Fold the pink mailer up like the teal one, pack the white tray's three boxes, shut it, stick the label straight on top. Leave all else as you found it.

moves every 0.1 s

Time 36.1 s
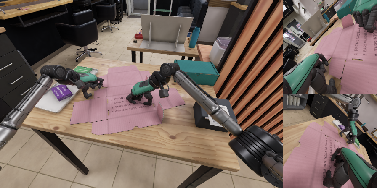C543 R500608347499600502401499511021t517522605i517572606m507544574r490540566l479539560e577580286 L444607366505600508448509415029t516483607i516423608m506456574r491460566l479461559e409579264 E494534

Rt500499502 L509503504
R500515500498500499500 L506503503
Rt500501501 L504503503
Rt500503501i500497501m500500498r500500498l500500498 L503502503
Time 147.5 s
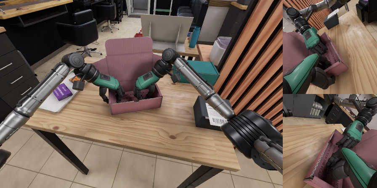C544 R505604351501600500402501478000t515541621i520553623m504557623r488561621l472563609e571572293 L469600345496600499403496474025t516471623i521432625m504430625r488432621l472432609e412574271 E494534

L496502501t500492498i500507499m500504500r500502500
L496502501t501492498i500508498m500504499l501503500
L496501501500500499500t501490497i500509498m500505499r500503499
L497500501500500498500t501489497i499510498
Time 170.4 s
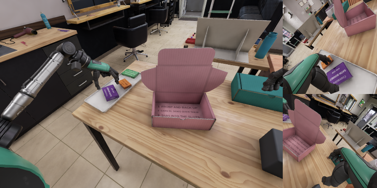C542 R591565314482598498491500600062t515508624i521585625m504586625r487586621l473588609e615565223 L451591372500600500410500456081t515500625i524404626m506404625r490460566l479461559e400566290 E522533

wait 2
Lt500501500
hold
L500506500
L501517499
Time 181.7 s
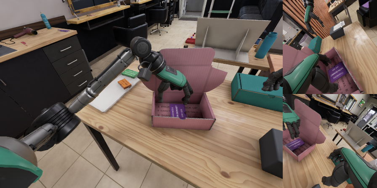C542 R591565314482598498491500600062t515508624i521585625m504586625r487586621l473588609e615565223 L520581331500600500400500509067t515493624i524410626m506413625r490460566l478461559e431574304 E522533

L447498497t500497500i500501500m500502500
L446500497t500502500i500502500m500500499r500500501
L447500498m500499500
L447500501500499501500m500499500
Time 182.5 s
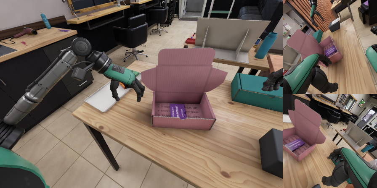C542 R591565314482598499491500600062t515508624i521585625m504586625r487586621l473588609e616565223 L480580337500600500400500499065t515493624i524413626m506413625r490460566l478461559e400568289 E522533

L483500544500482500500
L487500545500482501500
L488500545500481501500
L489500545501481500500
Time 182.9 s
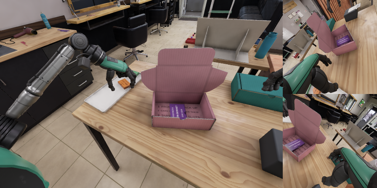C542 R591565314482598498491500600062t515508624i521585625m504586625r487586621l473588609e615565223 L474580355500600499404500472065t515493624i524413626m506413625r490460566l478461559e402566292 E522533

L491499547501481500500
L495500549501481500500
L500499551501481500500
L504499552500482501500
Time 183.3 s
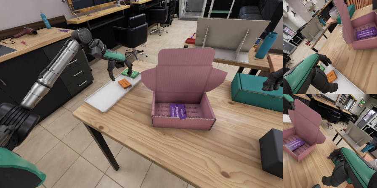C542 R591565314482598498491500600062t515508624i521585625m504586625r487586621l473588609e615565223 L471580375501600499415500447065t515493624i524413626m506413625r490460566l478461559e410565299 E522533

L506498553500482501500
L507498553501482501500
L507498553502482500500
L507499553502482500500
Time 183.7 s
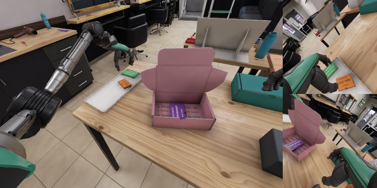C542 R591565314482598498491500600062t515508624i521585625m504586625r487586621l473588609e615565223 L473579397501600499431500427065t515493624i524413626m506413625r490460566l478461559e424560310 E522533

L507502551501483501500
L506514539501487501500
L504527524501491501500
L502530511
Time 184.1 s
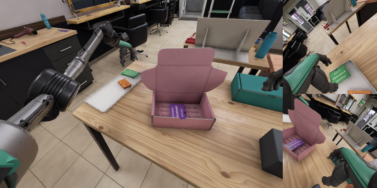C542 R591565314482598498491500600062t515508624i521585625m504586625r487586621l473588609e615565223 L474584414500600498446499416065t515493624i524413626m506413625r490460566l478461559e439552316 E522533

L501523504
L500513501
hold
L501500500501500500500
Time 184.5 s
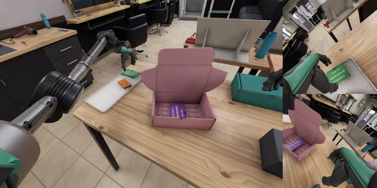C542 R591565314482598498491500600062t515508624i521585625m504586625r487586621l473588609e615565223 L475590415500600499447500415065t515493624i524413626m506413625r490460566l478461559e440554315 E522533

hold
hold
hold
L499510498t500501500i500499500
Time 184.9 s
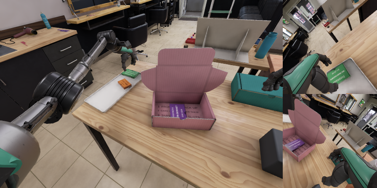C542 R591565314482598498491500600062t515508624i521585625m504586625r487586621l473588609e615565223 L475591415500600500447500415065t515493624i524413626m506413625r490460566l478461559e440554315 E522533

L499519497
L499522498
L500516499
L500510499
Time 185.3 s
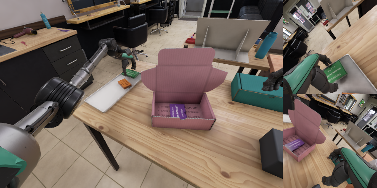C542 R591565314482598498491500600062t515508624i521585625m504586625r487586621l473588609e615565223 L475599414500600500447500415066t515494624i524413626m506413625r490460566l478461559e439558314 E522533

hold
hold
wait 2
L499500499
L498501497
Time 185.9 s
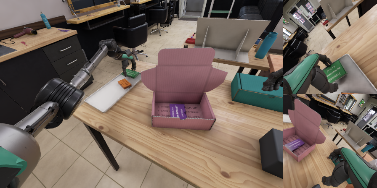C542 R591565314482598498491500600062t515508624i521585625m504586625r487586621l473588609e615565223 L474599414500600500447500415066t515494624i524413626m506413625r490460566l478461559e439558314 E522533

L497501495
L497501494500499500500
L496501493
L495502492
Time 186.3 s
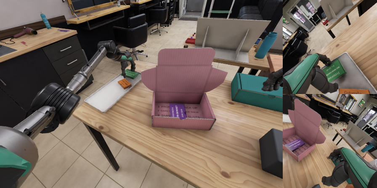C542 R591565314482598498491500600062t515508624i521585625m504586625r487586621l473588609e615565223 L473600412500600500448500414067t515494624i524412626m506412625r490460566l478461559e436561312 E522533

L494502491
L495502491
L496501494
L497501497i500502499
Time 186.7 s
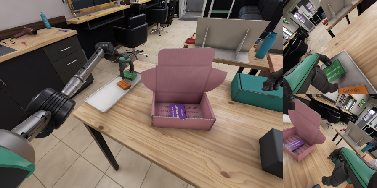C542 R591565314482598498491500600062t515508624i521585625m504586625r487586621l473588609e615565223 L471600409500600500448501414067t515494624i524412626m506412625r490460566l478461559e431564310 E522533

L500500500
L502499503
Li500501500
L501498501
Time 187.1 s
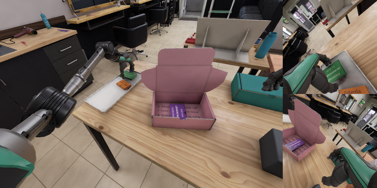C542 R591565314482598498491500600062t515508624i521585625m504586625r487586621l473588609e615565223 L472600409500600500448500415066t515494624i524413625m506413625r490460566l478461559e432563310 E522533

Li500499501
hold
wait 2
L500502501t500499500
L500504502i500501500
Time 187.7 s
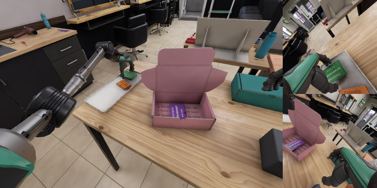C542 R591565314482598498491500600062t515508624i521585625m504586625r487586621l473588609e615565223 L472600410500600500448500414066t515494624i524412626m506413625r490460566l478461559e433563311 E522533

L500505502
L500505501
hold
hold
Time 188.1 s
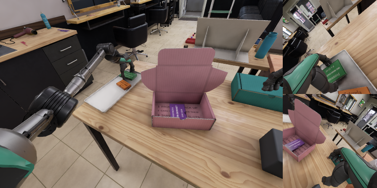C542 R591565314482598498491500600062t515508624i521585625m504586625r487586621l473588609e615565223 L472602410500600500448500415065t515493624i524413626m506413625r490460566l478461559e433563311 E522533

Lt500497500i500502500m500503500
L499500499t500494500i500504500m500505500
Li500504500m500505500
L500500500500499500500t500495500i500505500m500505500
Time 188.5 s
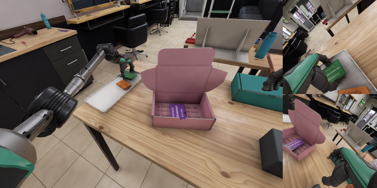C542 R591565314482598498491500600062t515508624i521585625m504586625r487586621l473588609e615565223 L472602410500600500448500415057t515489624i524416626m506417625r490460566l478461559e433564311 E522533

Lt500501500i500505500m500499500
Li500501500
Lt500495500m500502500r500500499
Lt500489500i500502500m500505500r500500497l501500498
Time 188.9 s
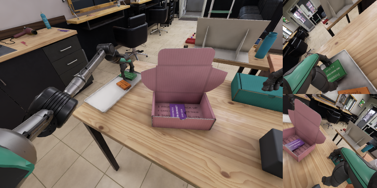C542 R591565314482598498491500600062t515508624i521585625m504586625r487586621l473588609e615565223 L472602410500600500449500414056t515488624i524418626m506418625r490460566l478461559e433564311 E522533

Lt501487499i499505499m500507499
Lr500500497l501499497
Lt501489499i499507500m500507499r500500497
Li500507500r500500497l500500498
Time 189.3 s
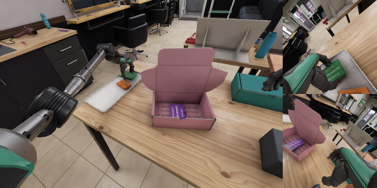C542 R591565314482598498491500600062t515508624i521585625m504586625r487586621l473588609e615565223 L472602410500600500449500414053t515487624i523419626m506419625r490460562l479460556e433564311 E522533

Lr500500497l500500498
hold
Lt500488499r500499497l500499498
hold
Lr500499498l500499498
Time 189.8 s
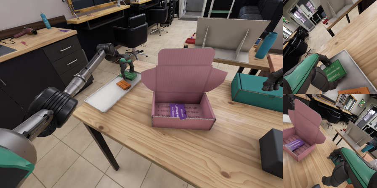C542 R591565314482598498491500600062t515508624i521585625m504586625r487586621l473588609e615565223 L472602410500600500449500414053t515487625i524419626m506419625r490459558l478459553e433564311 E522533

hold
Lr500499498l500499498
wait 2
L500488500r499498500
L500475500
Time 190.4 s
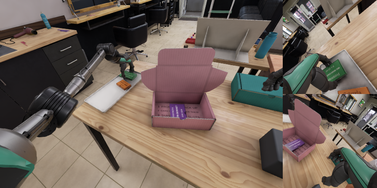C542 R591565314482598498491500600062t515508624i521585625m504586625r487586621l473588609e615565223 L472601410500600500449500414053t515487625i524419626m506419625r490458556l478458551e433563311 E522533

L500460499
L499454495500502500500
L499455484500507500500
L499463471500512500500e476498494
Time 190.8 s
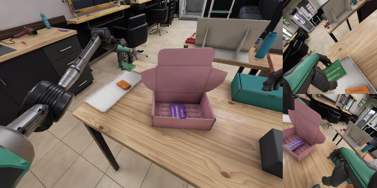C542 R591565314482598498491500600062t515508624i521585625m504586625r487586621l473588609e615565223 L472584407500600500445500416053t515487625i524419626m506419625r490457556l478458551e430559312 E522533

L498479460500516500500
L497491454500518500500
L497499451499519500500
L498500451499520500500
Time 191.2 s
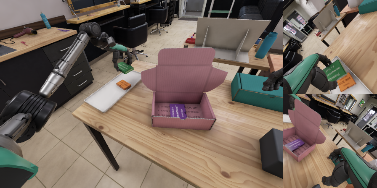C542 R591564314482598498491500600062t515508624i521585625m504586625r487586621l473588609e615565223 L471578389499600501427500432053t515487625i524419626m506419625r490457556l478458551e417563305 E522533

L499500451499520499500
L500500451499520499500
L503500451499520500500
L506500452499520500500
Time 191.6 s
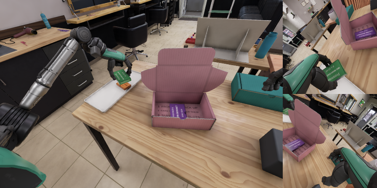C542 R591564314482598498491500600062t515508624i521585625m504586625r487586621l473588609e615565223 L471578369500600501411500455053t515487625i524419626m506419625r490457556l478458551e407565297 E522533

L510500453499520500500
L512501453499520500500
L513500453499519500500
L514500453499519500500
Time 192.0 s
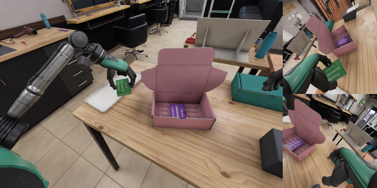C542 R591565314482598498491500600062t515508624i521585625m504586625r487586621l473588609e615565223 L476579350499600501402500482053t515487625i524419626m506419625r490457556l478458551e402567292 E522533

L518500454499519499500
L524501457498519499500t502488499
L536501468498514500500
L547501482499508500500
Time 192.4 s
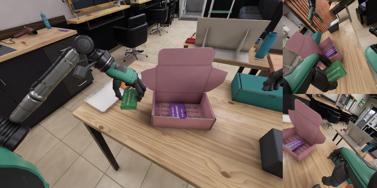C542 R591564314482598498491500600062t515508624i521585625m504586625r487586621l473588609e616565223 L486579333500600500400500506053t516487625i524419626m506419625r490457556l478458551e404569292 E522533

L554502493500504499500
L555502499
L555501502
L554501503
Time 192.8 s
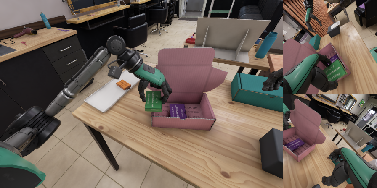C542 R591565314482598498491500600062t515508624i521585625m504586625r487586621l473588609e615565223 L508580332500600500401500510053t516487625i524419626m506419625r490457556l478458551e422573301 E522533

L552502502
L548502502t500488499
L538501502
L527501501
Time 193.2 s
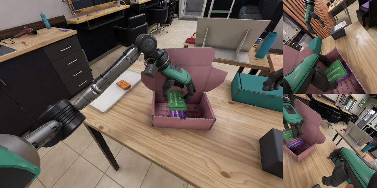C542 R591565314482598498491500600062t515508624i521585625m504586625r487586621l473588609e615565223 L528581333499600500401499510053t516487625i524419626m506419625r490457556l478458551e438572307 E522533

L514500501
hold
L500499500500500500500
hold
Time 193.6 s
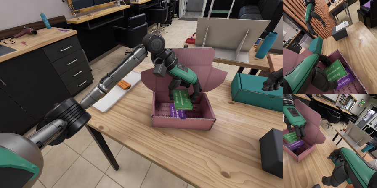C542 R591564314482598498491500600062t515508624i521585625m504586625r487586621l473588609e615565223 L532581333500600500400500510053t516487625i524419626m506419625r490457556l478458551e441572307 E522533

hold
L500512500
L499525501
L499534501
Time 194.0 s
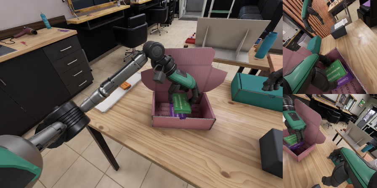C542 R591565314482598498491500600062t515508624i521585625m504586625r487586621l473588609e615565223 L531588334500600500400500510053t516487625i524419626m506419625r490457556l478458551e440574306 E522533

L499534500t499488499
L500530499
L500522499
L500511500
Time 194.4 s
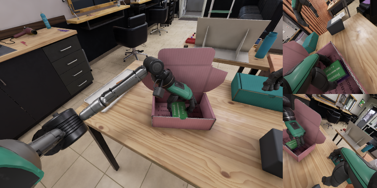C542 R591565314482598498491500600062t515508624i521585625m504586625r487586621l473588609e615565223 L532599333500600500401500510053t515487625i524419626m506419625r490457556l478458551e438579303 E522533

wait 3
Lt500494500i500503500m500503500
Lt500501500i500501500m500501500
Li500499500m500499500
Lt500501500i500498500m500498500
Lt500501500i500497500m500497500
Lt500502500i500497500m500497500
Lt500507500i500494500m500494500r500502503l500501503
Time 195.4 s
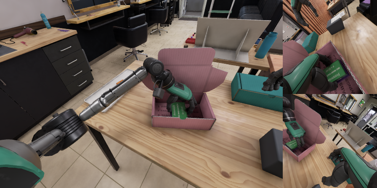C542 R591565314482598498491500600062t515508624i521585625m504586625r487586621l473588609e615565223 L532599333500600500401500510060t515490625i524416626m507416626r490457556l478458551e438579302 E522533

Lt500506500r500501503
Lr500502506l501502506
Lr500500504l500501504
L500498500r500500503l500500503
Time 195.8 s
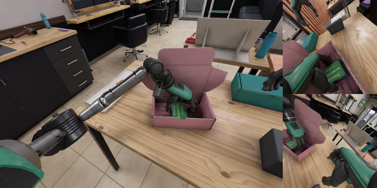C542 R591565314482598498491500600062t515508624i521585625m504586625r487586621l473588609e615565223 L532599333500600500401500510070t515496625i524411626m507411626r490459562l478460556e438579302 E522533

L500495500r500500502l500500502
L500486498r500500502
L499472496
L493462495t500499500m500501500r500501502l501501502
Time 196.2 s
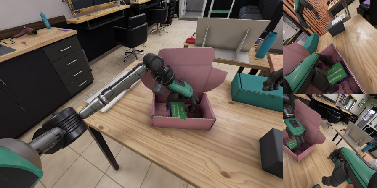C542 R591565314482598498491500600062t515508624i521585625m504586625r487586621l473588609e615565223 L531593333500600500400500510070t515496625i524411626m507411626r490458564l478460558e438577304 E522533

L481460495t500495500i499502500m500503499r500501500l501500500
L467468495t501500500i500499500m500501500r500501501l501500501
L456482496t500495500i500502500m500502500r500501500l500500499
L449494497t500502500i500499500m500498500r500500501l500500501
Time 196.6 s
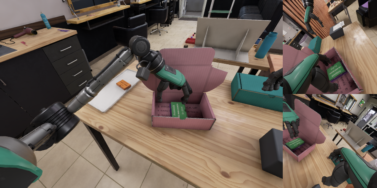C542 R591565314482598498491500600062t515508624i521585625m504586625r487586621l473588609e615565223 L519580331500600501400500510067t515493625i524412626m507413625r490460565l479461559e430574304 E522533

L446499497
L446500497
L446500498
L447500503499498500500
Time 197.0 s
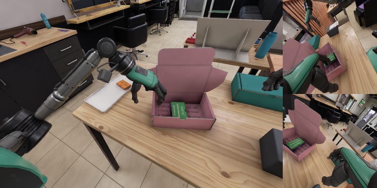C542 R591565314482598498491500600062t515508624i521585625m504586625r487586621l473588609e615565223 L497580329500600501400500510069t515495625i524411626m507411625r490459566l478461560e411572296 E522533

L449501510499496500500
L456501522500492501500
L467500536500488501500
L477500546500485501500
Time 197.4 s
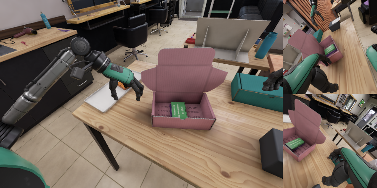C542 R591564314482598499491500600062t515508624i521585625m504586625r487586621l473588609e616565223 L479580338501600500400501499069t515495625i524411626m507411625r490459566l478461560e400567289 E522533

L483500551500484501500
L485501551500484501500
L486500551500483500500
L488499548500482500500
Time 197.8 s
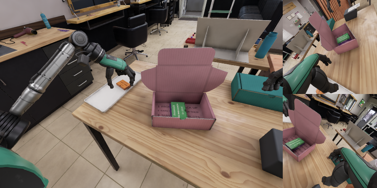C542 R591565314482598498491500600062t515508624i521585625m504586625r487586621l473588609e615565223 L472580359500600499403500475069t515495625i524411626m507411625r490459566l478461560e404566294 E522533

L491499544501481501500
L494498538501481501500
L496498533501481500500
L497497530501481500500
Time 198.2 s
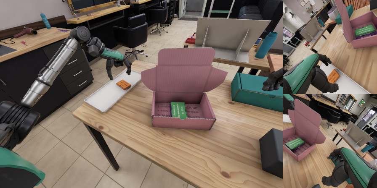C542 R591565314482598498491500600062t515508624i521585625m504586625r487586621l473588609e615565223 L469579375500600499413500450069t515495625i524411626m507411625r490459566l478461560e409564299 E522533

L498498530501481500500
L498506526501484500500
L499522519500488500500
L500530511500492501500
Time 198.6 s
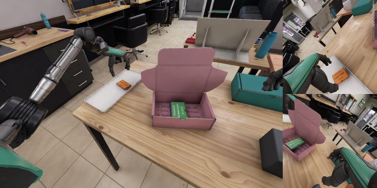C542 R591565314482598498491500600062t515508624i521585625m504586625r487586621l473588609e615565223 L467582386501600499427500432069t515495625i524411626m507411625r490459566l478461560e413564302 E522533

L500528504
L500518501
L500509499
hold
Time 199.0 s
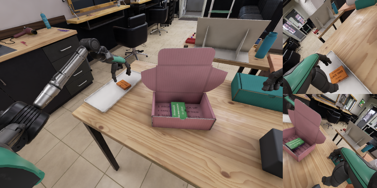C542 R591564314482598498491500600062t515508624i521585625m504586625r487586621l473588609e615565223 L468591387500600499429500430069t515495625i524411626m507411625r490459566l478461560e413567300 E522533

hold
L500499500
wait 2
L500511500
L500522500
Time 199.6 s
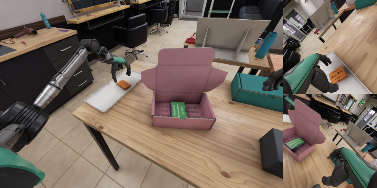C542 R591565314482598498491500600062t515508624i521585625m504586625r487586621l473588609e615565223 L468592387500600500429500430069t515495625i524411626m507411625r490459566l478461560e413568300 E522533

L499527500
L499524500
L500515499
hold
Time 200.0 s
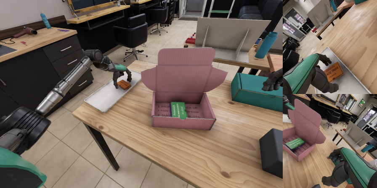C542 R591565314482598498491500600062t515508624i521585625m504586625r487586621l473588609e615565223 L467602387500600499429500430069t515495625i524411626m507411625r490459566l478461560e413571298 E522533

hold
L500499500t500499500i500501500m500503500
Lt500497500i500503500m500505500
Lm500505500
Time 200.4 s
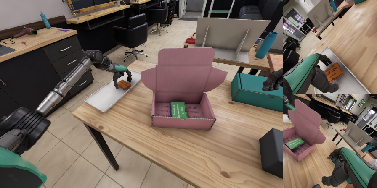C542 R591564314482598498491500600062t515508624i521585625m504586625r487586621l473588609e615565223 L468602387500600500429500430067t515494625i524412626m507414625r490459566l478461560e413571298 E522533

Lt500497500i500504500m500505500
Lt500497500i500504500m500505500
Lt500497500i500504500m500505500
Lt500497500i500504500m500505500
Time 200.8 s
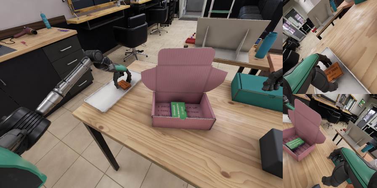C542 R591565314482598498491500600062t515508624i521585625m504586625r487586621l473588609e615565223 L468602387500600500429500430057t515491625i524417626m507420625r490459566l478461560e413571298 E522533

Lt500496500i500504500m500505500
Li500505500m500505500
Lt500496500i500505500m500505500
Lt500496500i500505500m500505500
